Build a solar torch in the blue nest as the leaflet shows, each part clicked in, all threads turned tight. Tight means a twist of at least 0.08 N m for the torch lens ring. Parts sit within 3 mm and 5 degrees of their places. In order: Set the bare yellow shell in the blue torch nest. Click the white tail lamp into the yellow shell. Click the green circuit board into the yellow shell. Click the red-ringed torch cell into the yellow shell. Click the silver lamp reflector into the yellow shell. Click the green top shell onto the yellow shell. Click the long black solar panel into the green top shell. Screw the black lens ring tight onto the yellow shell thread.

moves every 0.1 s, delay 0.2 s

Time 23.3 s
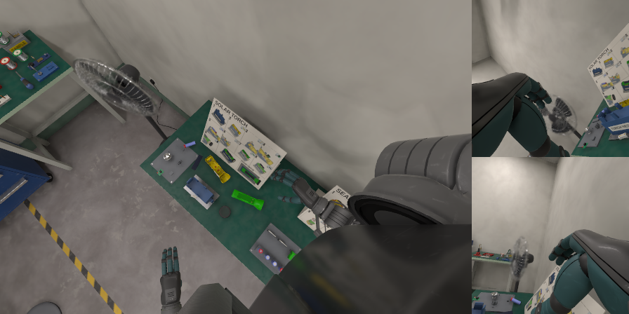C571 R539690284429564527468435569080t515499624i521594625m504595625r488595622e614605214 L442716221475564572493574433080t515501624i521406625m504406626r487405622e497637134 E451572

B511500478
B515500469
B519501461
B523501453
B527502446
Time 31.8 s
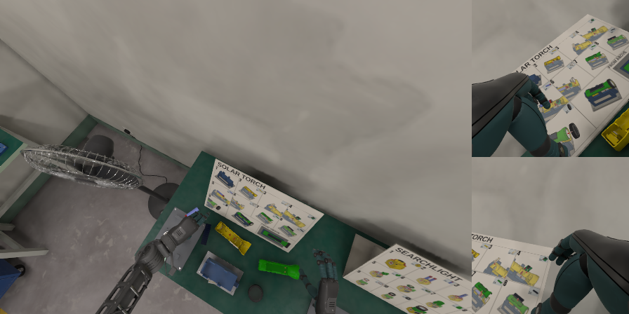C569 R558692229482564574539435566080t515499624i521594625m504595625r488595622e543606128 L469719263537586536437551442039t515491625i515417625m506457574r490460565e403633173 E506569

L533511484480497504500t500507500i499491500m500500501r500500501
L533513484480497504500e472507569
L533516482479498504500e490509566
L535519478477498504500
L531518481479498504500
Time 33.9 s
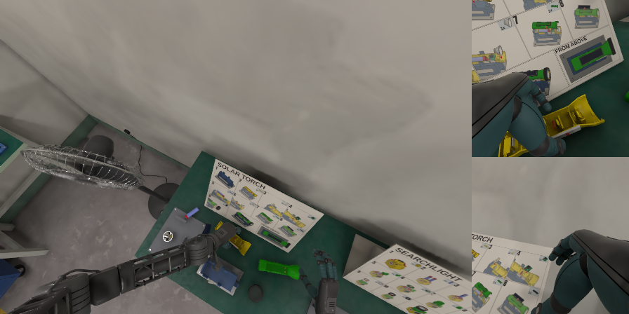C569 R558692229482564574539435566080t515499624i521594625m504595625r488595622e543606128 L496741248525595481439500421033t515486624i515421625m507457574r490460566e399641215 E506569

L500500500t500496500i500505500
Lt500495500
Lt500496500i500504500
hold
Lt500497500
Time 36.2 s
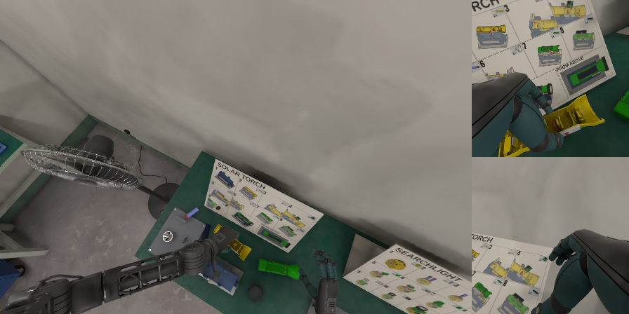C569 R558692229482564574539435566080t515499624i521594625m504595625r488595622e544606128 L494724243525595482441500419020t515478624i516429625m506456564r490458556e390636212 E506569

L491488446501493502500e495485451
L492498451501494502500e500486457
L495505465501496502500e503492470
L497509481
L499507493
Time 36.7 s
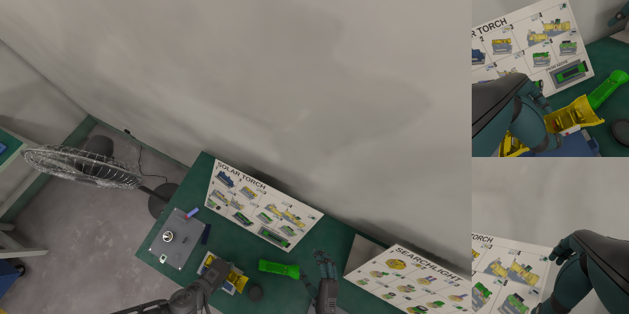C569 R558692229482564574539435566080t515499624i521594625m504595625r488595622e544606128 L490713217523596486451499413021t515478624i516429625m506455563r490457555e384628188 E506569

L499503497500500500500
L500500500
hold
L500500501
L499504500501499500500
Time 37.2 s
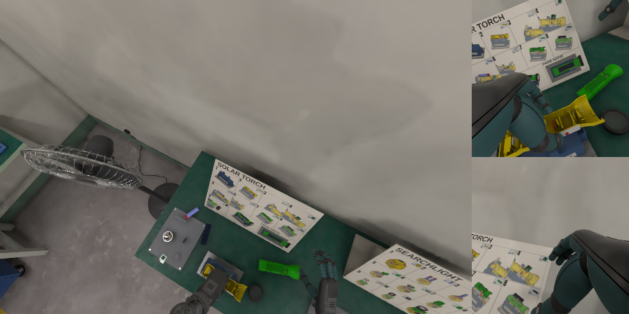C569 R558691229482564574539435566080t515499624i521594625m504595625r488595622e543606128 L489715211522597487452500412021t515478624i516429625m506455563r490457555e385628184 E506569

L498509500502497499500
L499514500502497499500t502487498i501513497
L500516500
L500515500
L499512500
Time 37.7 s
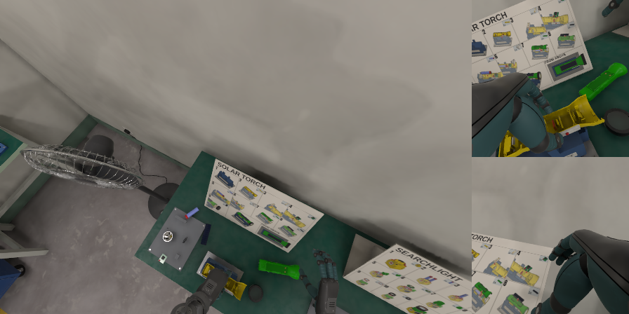C569 R558691229482564574539435566080t515499624i521594625m504595625r488595622e543606128 L488719212524597490455502411021t515478624i516429625m506455563r490457555e387628182 E506569

L499509500
L500506501
hold
L499501500t501490498i501510498
Lt500497499i500503499
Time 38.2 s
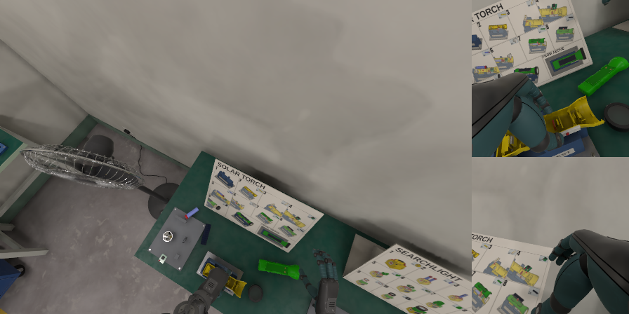C569 R558691229482564574539435566080t515499624i521594625m504595625r488595622e543606128 L488724212524597490455502411021t516478624i515429625m506455563r490457555e390630181 E506569

Lt500501500i500499500
Lt500503500i500497500
Lt500505500i500495500
Lt500508500i500493500m500501505r500502504
Lt500505500i500495500m500502507r500503506
Lm500501509r500503507
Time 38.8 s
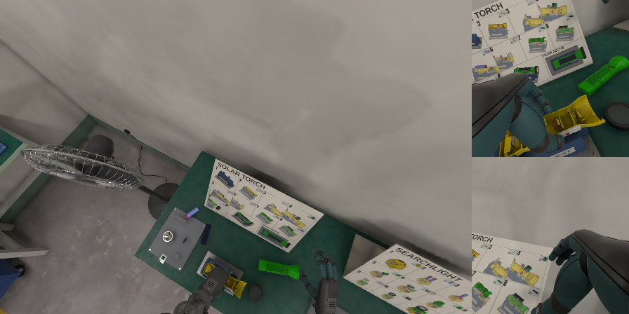C569 R558691229482564574539435566080t515499624i521594625m504595625r488595622e543606128 L488725212523597490455502411027t516482624i515424625m506455563r490457556e390630181 E506569

Lm500500506r500501506
Lm500499504r500500504
Lr500500503
hold
Lm500500501r500500501
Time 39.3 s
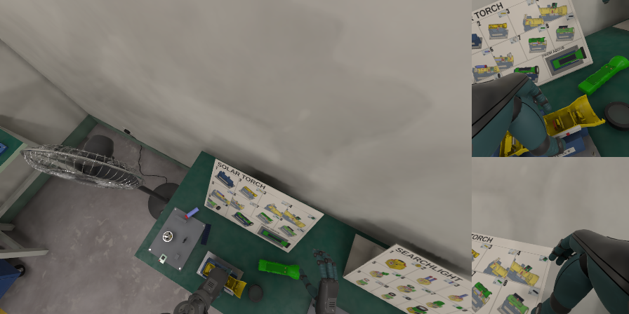C569 R558691229482564574539435566080t515499624i521594625m504595625r488595622e543606128 L488725212524597490455502411032t516486624i515421625m506457573r490460564e390630181 E506569

L500499500
L500495500
L500490500
L500485500
L500483500
L500485500
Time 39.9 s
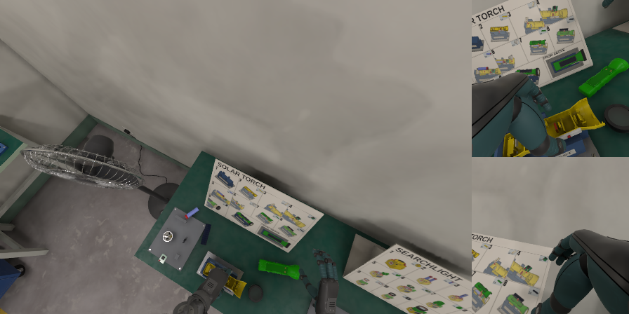C569 R558691229482564574539435566080t515499624i521594625m504595625r488595622e543606128 L488722212524597490455502411033t516486624i515421625m506456574r490460566e389629181 E506569

L500489500
L500494500
hold
hold
hold
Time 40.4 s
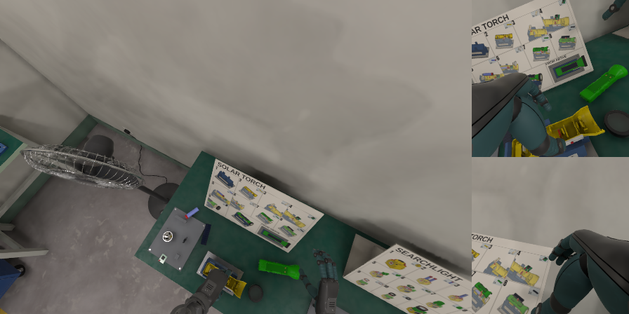C569 R558691229482564574539435566080t515499624i521594625m504595625r488595622e544606128 L488716212524597490455502411033t516486624i515421625m506456574r490460566e386627181 E506569

Li500499500
Lt499506501i499492501
Lt499515501i499483501
Lt500522500i500478499
Lt500520498i501483497
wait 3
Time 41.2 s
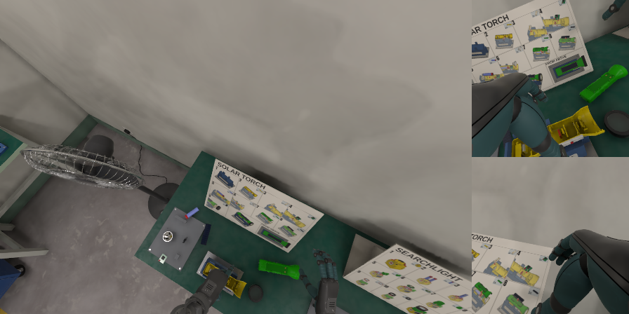C569 R558691229482564574539435566080t515499624i521594625m504595625r488595622e543606128 L488716212524597490455502411069t515510624i515396624m506456574r490460566e386627181 E506569

hold
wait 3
L500493500500498500500t500489501i500512502e498498501
L498486499500495500500t501484500i500518497
L495486497500487501500t500485498i500516495
L492491494500478501500t500489493i500514485
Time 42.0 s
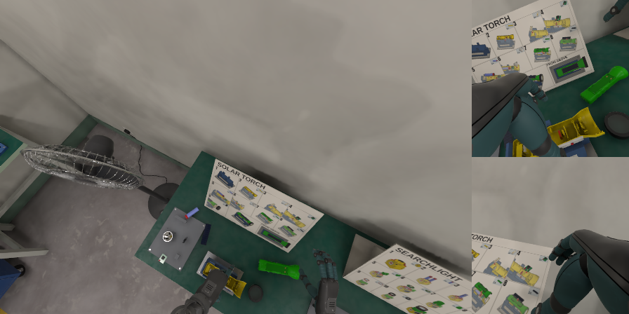C569 R558691229482564574539435566080t515499624i521594625m504595625r488595622e543606128 L488714212524597491457502410062t515506624i515401625m506456574r490460566e386627181 E506569

L491496493500472500500t500489486i501512486
L489500493500469500500t501490485i500504492e521493469
L488502494500468501500t500496491i501503496e524495472
L489503494500468501500t499499498i500499500e527497474
L490505493500468501500t499498501i500503499m500500499r500500499e529497477
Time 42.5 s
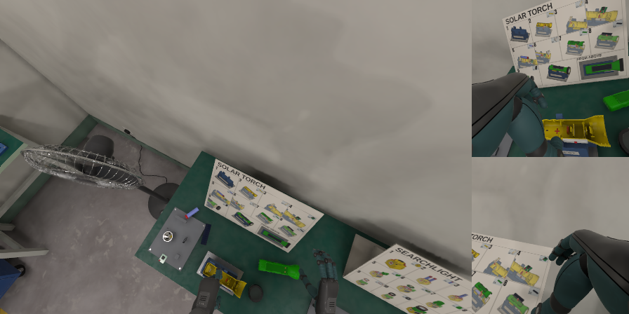C569 R558692229482564574539435566080t515499624i521594625m504595625r488595622e544606128 L483711209525597501500501400031t516486609i516422609m506456574r490460566e391622168 E506569

L490506493500468501500t501496498m499500500r500499500
L490507494500468501500t500497499m500500499
L489509494500469501500t501498498i500500499m500500501r500500501
L490512494499469500500t500499499i500503499m501500500r500501500e528506494
L490516494499468500500t500500499i500500499m500500501e521515507
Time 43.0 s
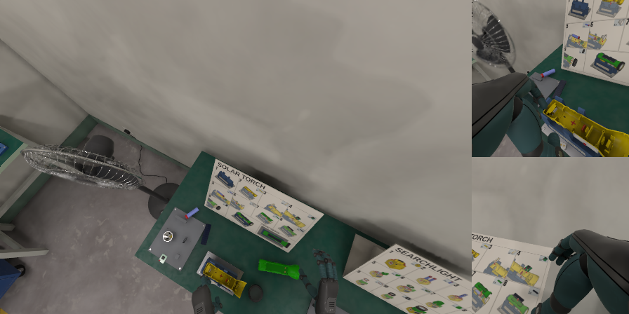C569 R558692229482564574539435566080t515499624i521594625m504595625r488595622e543606128 L478714207519597514555501417027t516482608i516424608m506456574r490459566e406621156 E506569

L490526495500469500500e518524519
L491537495499472500500i500498500e522524521
L493546498499480500500e526522520
L497548499499490500500
L498538499499496500500
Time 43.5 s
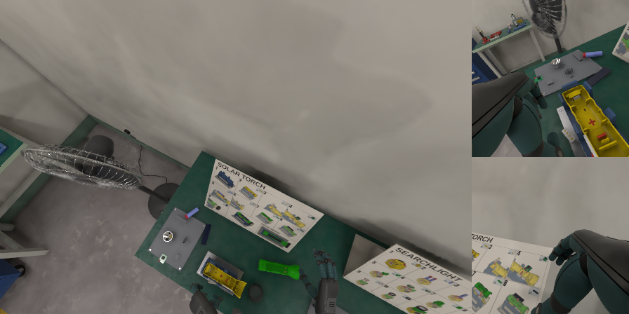C569 R558692229482564574539435566080t515499624i521594625m504595625r488595622e543606128 L472728204510597521590500457027t516482607i516424607m506456575r490460566e419629160 E506569

L499524500
L500511500
hold
hold
hold
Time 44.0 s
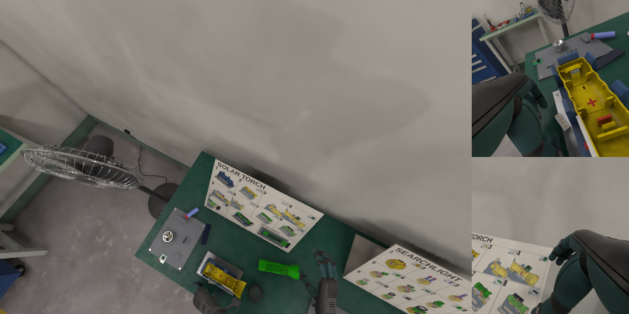C569 R558692229482564574539435566080t515499624i521594625m504595625r488595622e543606128 L471742204509597521593500462027t516482607i516424607m506456575r490460566e428635167 E506569

hold
L501501502
L502503504
L502503505
L502503505
L502503504500501500500
L502503505
L501504504
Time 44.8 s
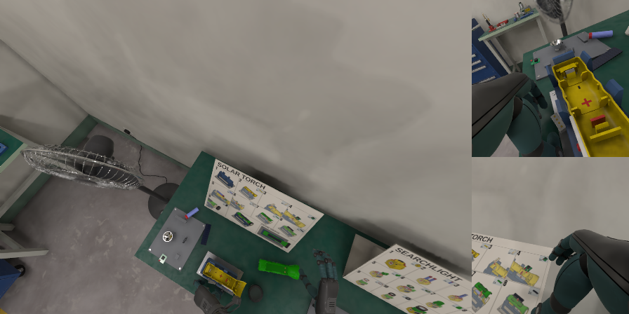C569 R558692229482564574539435566080t515499624i521594625m504595625r488595622e543606128 L472743206509597521592500462027t516482607i516424607m506456575r490460566e429636168 E506569

L501505503
L501505502
L501505501
L500506500
L500506500
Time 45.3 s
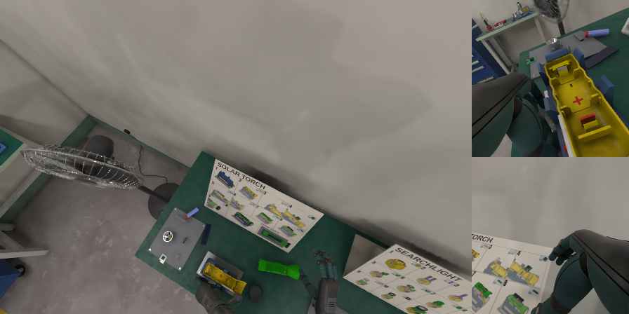C569 R558692229482564574539435566080t515499624i521594625m504595625r488595622e543606128 L473746208509597521592500461027t516482607i516424607m506456575r490460566e431637170 E506569

L500500500
hold
Lt501501500
hold
hold
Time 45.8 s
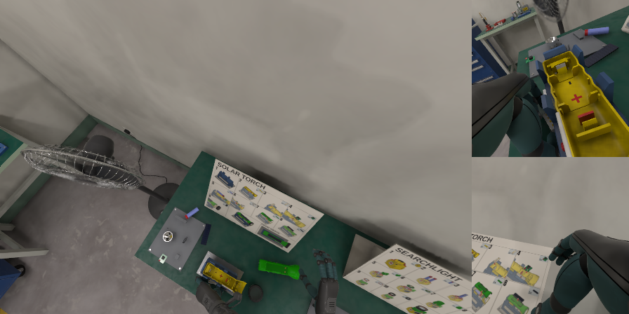C569 R558692229482564574539435566080t515499624i521594625m504595625r488595622e543606128 L473747208509597521592500461027t516482606i516424607m506456575r490460566e431637170 E506569

hold
Lt500499500i500502500
Lt500495500i500505500
hold
Lt500496500i500505500
Li500505500
Lt500499500i500505500
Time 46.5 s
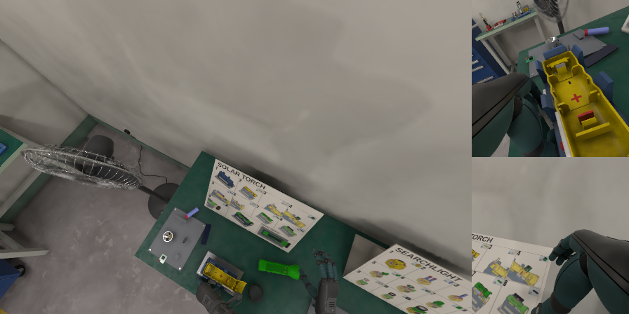C569 R558692229482564574539435566080t515499624i521594625m504595625r488595622e543606128 L473747208509597521592500461021t517478606i517428607m506456575r490460566e431637170 E506569

Lt500504500i501505500
Lt500501500i500501500
Lt500497499i500501499m500500498r500499499
Lt500495499i500502499m500500497r500500497
Lt501495499i501503499m500500497
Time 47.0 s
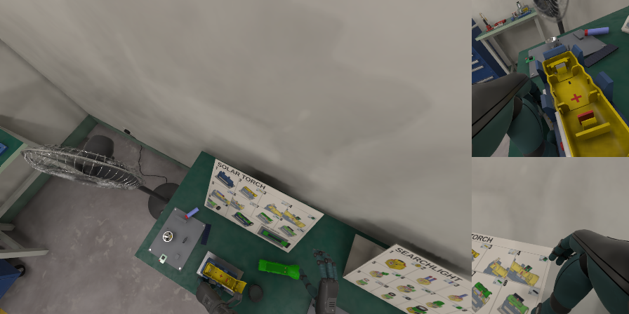C569 R558692229482564574539435566080t515499624i521594625m504595625r488595622e543606128 L473747208509597521592500461019t517479606i517433608m506456575r490460566e431637170 E506569

Li501505499m500500497r500500497
Lm500500497r500500497
Lt500497499m500500497
Lm500500497r500500497
hold
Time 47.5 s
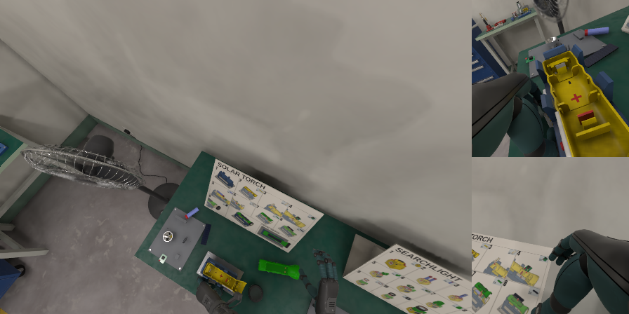C569 R558692229482564574539435566080t515499624i521594625m504595625r488595622e543606128 L473747208509597521592500461016t517476606i518433608m506456570r490460561e431637170 E506569

L500495500m500500497r500499498
L500487500
L500472500
L499458501500501501500m500499498r500499499
L499448502500507501500
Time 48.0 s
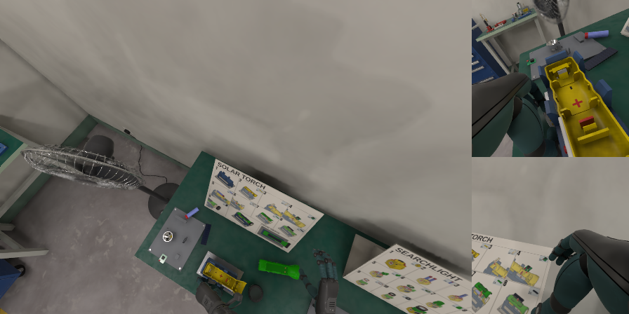C569 R558692229482564574539435566080t515499624i521594625m504595625r488595622e543606128 L473743208509597521592500461016t517475607i518433608m506456566r490459558e430636169 E506569

L499443504500513500500
L498450506500520500500
L498463507501526500500e455489504
L498476509501530500500
L497485510500531500500
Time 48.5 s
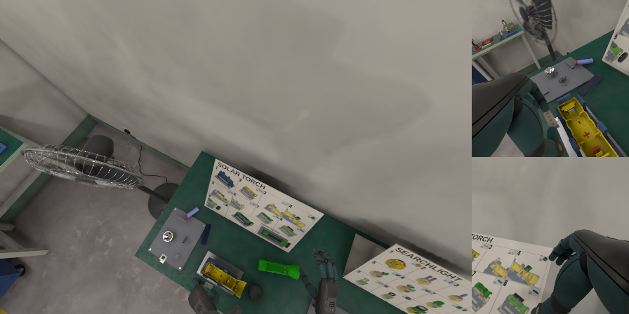C569 R558692229482564574539435566080t515499624i521594625m504595625r488595622e544606128 L473717209513598517581500442016t517475607i518433608m506455564r490458557e414627160 E506569

L498490509500531500500
L498493509500531500500
L498495509500531499500
L498497509500530499500
L498499509500530500500
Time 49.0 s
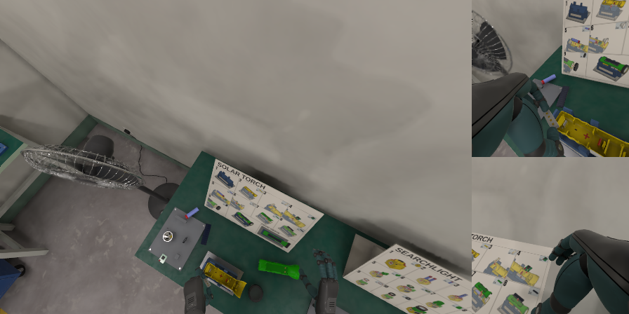C569 R558692229482564574539435566080t515499624i521594625m504595625r488595622e544606128 L472710213520598508538500407016t517475607i518433608m506455564r490458557e393624169 E506569

L498500509500530500500e471494534
L498501510500530499500
L498502510499530499500
L499504509499530500500
L499507509500530500500
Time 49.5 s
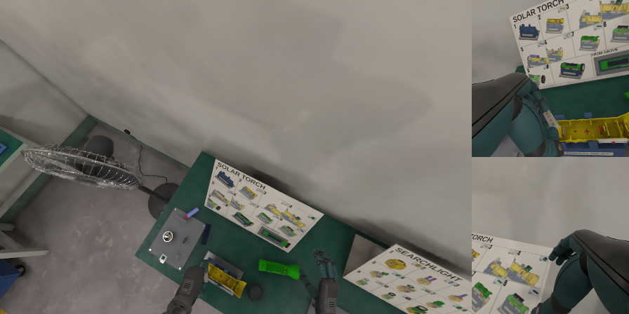C569 R558692229482564574539435566080t515499624i521594625m504595625r488595622e544606128 L471710218522598496484500401016t517475607i518433608m506455564r490458557e377621185 E506569

L499515508500528500500
L498525507499524500500
L499527505499515500500
L500522502500506499500e506508509
L501513499t499498499i501505498r500499500e505506503
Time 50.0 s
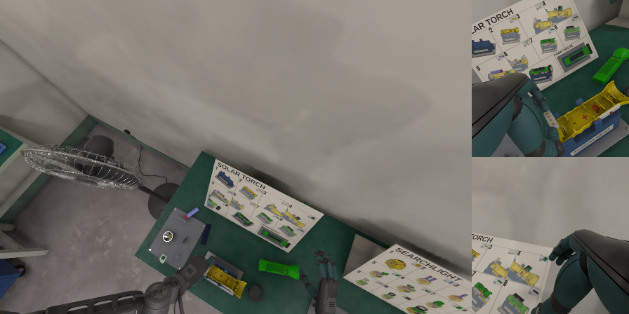C569 R558692229482564574539435566080t515499624i521594625m504595625r488595622e543606128 L470718221517598486439499421016t517475607i518433608m506455564r490458557e371620201 E506569

L500505500500500500500e502502500
hold
hold
L500501500501499500500
L499503500502498501500
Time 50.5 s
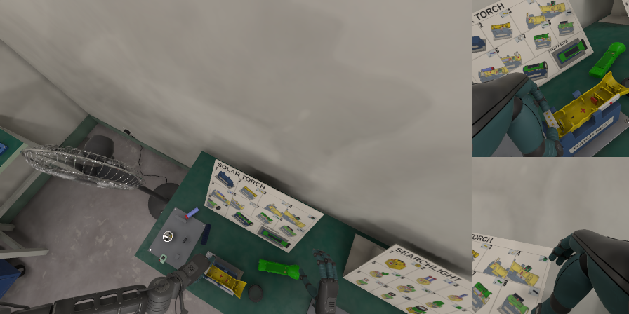C569 R558692229482564574539435566080t515499624i521594625m504595625r488595622e543606128 L470723222517597486437500422016t517475607i518433608m506455564r490457557e373622204 E506569

L499505499
L500505499
L500505501500499500500
L500504500
L500503500
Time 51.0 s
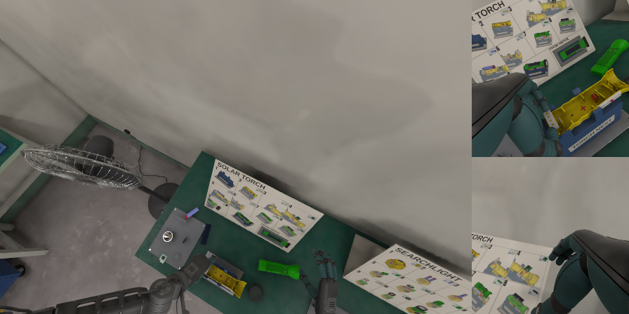C569 R558692229482564574539435566080t515499624i521594625m504595625r488595622e543606128 L470725222517598488439501421016t517475607i518433608m506455564r490457557e374623202 E506569

L500502500
hold
Lt500499499i500504498
Li500501500
Lt500501500i500499500
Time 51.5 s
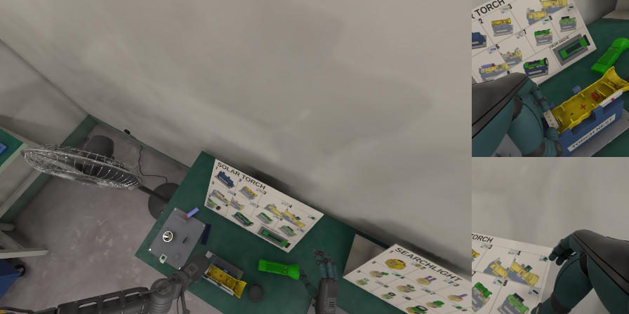C569 R558692229482564574539435566080t515499624i521594625m504595625r488595622e543606128 L470726222517598488439500421016t516475607i518433608m506455564r490457557e375624201 E506569

Lt500504500i500497500
Li500497500
hold
L500500500t499505500i499492500m500500502r500501501
L500497500t498508501i498490500m500501505r500502504
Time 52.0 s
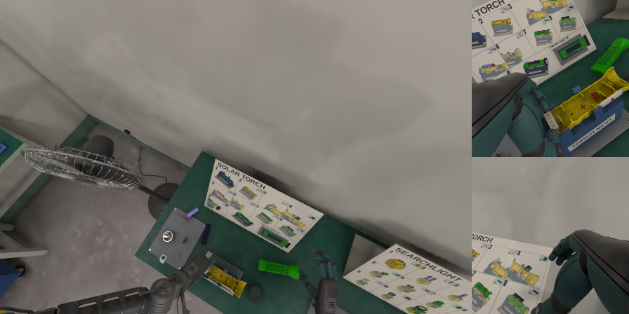C569 R558692229482564574539435566080t515499624i521594625m504595625r488595622e543606128 L470726222517598488439500421020t516478606i518431608m506455564r490457557e375624201 E506569

L500493500t499506501m500500506r500501505
L499490497t499508509i498490510m500500506r500501506
L498490494501500501500t500507510i499494510m500500505r500501505
L496494491503496505500t500506509i500494509m500501504
L496497489505491510500
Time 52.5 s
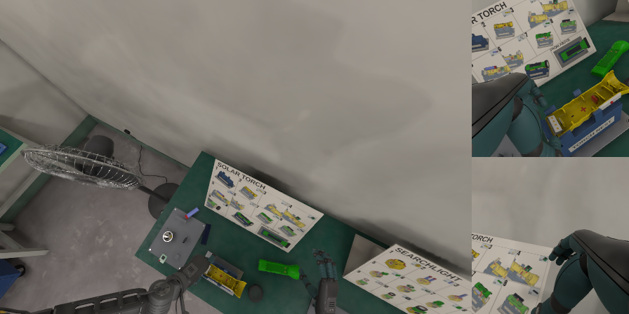C569 R558692229482564574539435566080t515499624i521594625m504595625r488595622e543606128 L470723221517598488439501421036t515488612i515417614m506456571r490459563e374623201 E506569

L497499488507488512500
L497500488507489512500t500501501
L494501487504493507500
L493501487502497503500
L494501491
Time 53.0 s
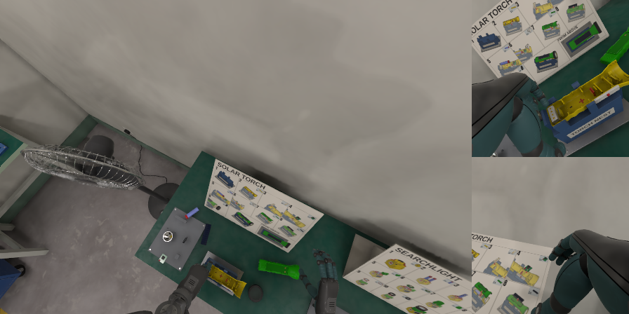C569 R558692229482564574539435566080t515499624i521594625m504595625r488595622e543606128 L467722216501600499453499412042t515492618i515413620m506457574r490460566e377624191 E506569

hold
hold
hold
hold
L500501500
L499504500
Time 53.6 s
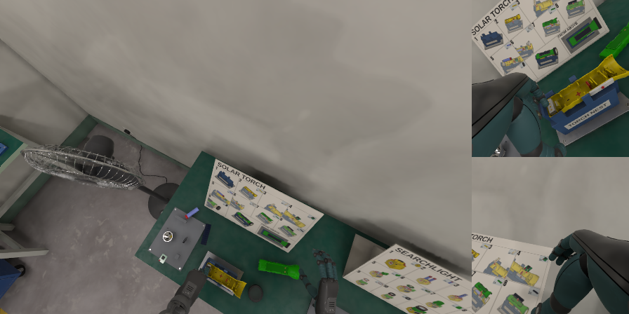C569 R558692229482564574539435566080t515499624i521594625m504595625r488595622e543606128 L465722213500600500454500411043t515493619i515413620m506457574r490460566e378623189 E506569

L498507500
L498508500
L499508500
L498510499
L498511499
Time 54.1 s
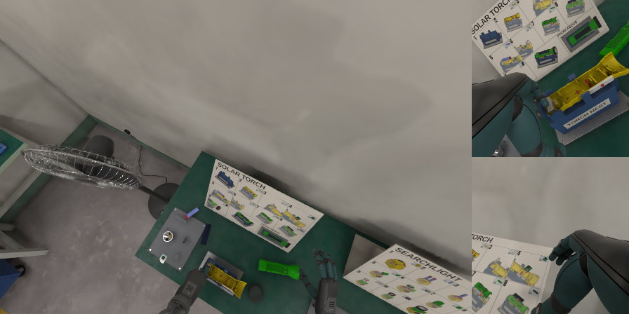C569 R558692229482564574539435566080t515499624i521594625m504595625r488595622e544606128 L465724213500600501454501411043t515493619i515414619m506457574r490460566e378623189 E506569

L497511498
L497512498
L497512498i500498503
L497512498
hold
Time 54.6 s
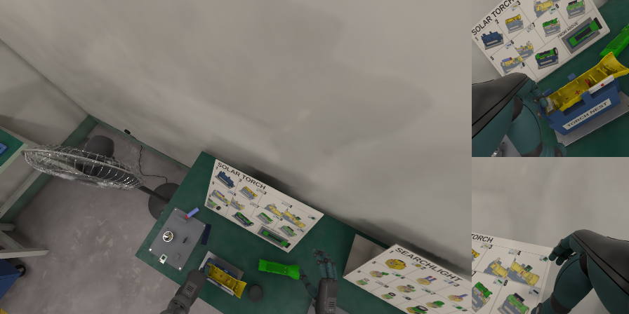C569 R558692229482564574539435566080t515499624i521594625m504595625r488595622e544607128 L465725213502600503454503411042t515493619i515415617m506457574r490460566e379624188 E506569

Li501497504
hold
Li501496505
L497506498497500502500
L497496499498501501500
L498488500499501500500i501496503
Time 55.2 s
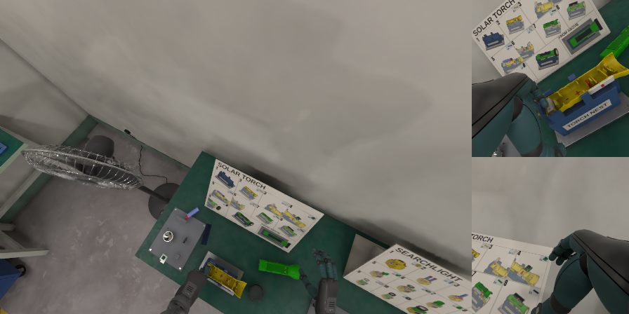C569 R558692229482564574539435566080t515499624i521594625m504595625r488595622e544606128 L465724213502600503454504411042t515493619i515415619m506457574r490460566e379624188 E506569

L499481501i500499500
L500481500i500502498
L500486500i500503497
L500492500
L500497500
